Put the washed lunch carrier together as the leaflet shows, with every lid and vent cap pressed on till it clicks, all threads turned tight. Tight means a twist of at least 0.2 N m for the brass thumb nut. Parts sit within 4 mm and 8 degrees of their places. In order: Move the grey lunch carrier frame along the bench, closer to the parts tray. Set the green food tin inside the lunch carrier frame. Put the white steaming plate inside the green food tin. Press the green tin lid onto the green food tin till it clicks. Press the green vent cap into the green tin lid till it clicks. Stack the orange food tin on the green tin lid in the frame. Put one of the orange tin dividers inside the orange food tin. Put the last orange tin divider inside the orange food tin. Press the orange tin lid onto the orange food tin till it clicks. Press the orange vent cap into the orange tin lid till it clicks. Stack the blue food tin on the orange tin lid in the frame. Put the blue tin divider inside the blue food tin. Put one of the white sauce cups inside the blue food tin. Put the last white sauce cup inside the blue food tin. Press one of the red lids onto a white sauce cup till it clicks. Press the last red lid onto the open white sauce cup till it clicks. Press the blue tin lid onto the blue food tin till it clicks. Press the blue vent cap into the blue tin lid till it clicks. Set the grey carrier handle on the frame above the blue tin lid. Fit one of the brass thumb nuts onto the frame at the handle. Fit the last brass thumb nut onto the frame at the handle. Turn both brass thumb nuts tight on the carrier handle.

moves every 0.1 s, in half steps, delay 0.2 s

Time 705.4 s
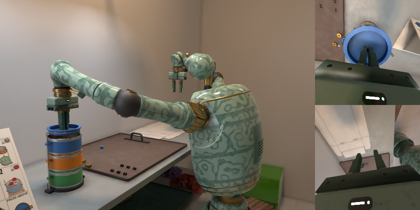C508 R535537694500600500586500450036e599516698 L413557503500600501449501414007e475527476

L501526497502498499500
L501524497
L502520499
L502518499
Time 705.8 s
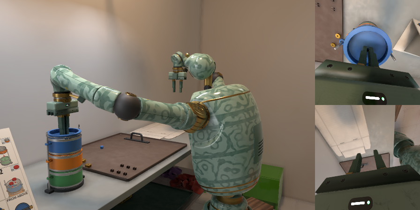C508 R535537694500600500586500450036e599516698 L413562502501600501450502413007e476530475

L502520499
L502528499
hold
hold
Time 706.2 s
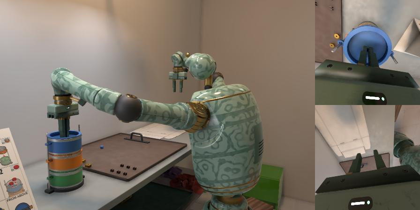C508 R536537694500600500586500450036e599516698 L413564502499600501450501413007e476531474

hold
hold
hold
L500514500
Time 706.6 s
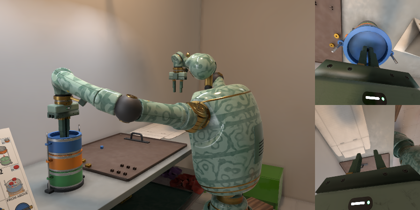C508 R536537694500600500586500450036e599516698 L413564502499600501450500413007e476532473

L500504500500500496517
L502502499
L501502497
hold
